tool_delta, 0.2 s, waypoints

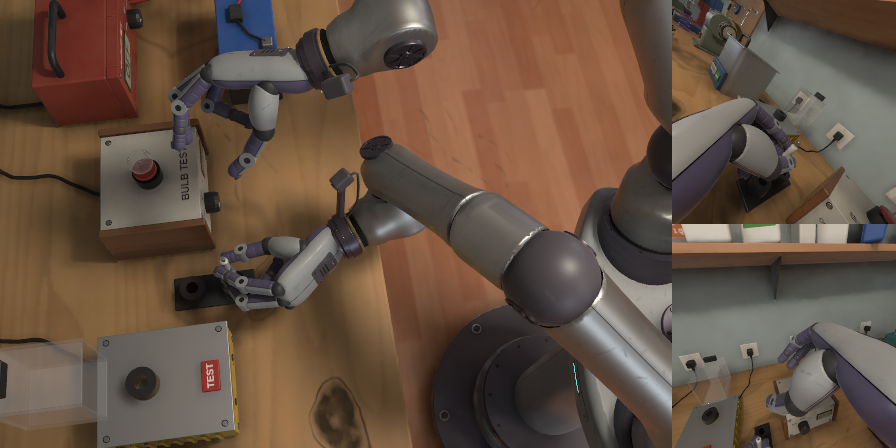R -146 694 387, -45 72 -53, -87 -22 43, 52, tips 16 17 137, 26 86 138, 6 85 138, -11 31 88. L -150 892 317, -95 27 16, 19 9 98, 7, tips 17 -39 137, 23 -62 138, 6 -62 137, -11 -27 73. Camera 988, -1 92 39, 100 1 0

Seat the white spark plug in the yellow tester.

R500500500500500500499t500500500i500500500m500500500r500500500 L544487492497500501493t501490497i499507498m500504498r500500498
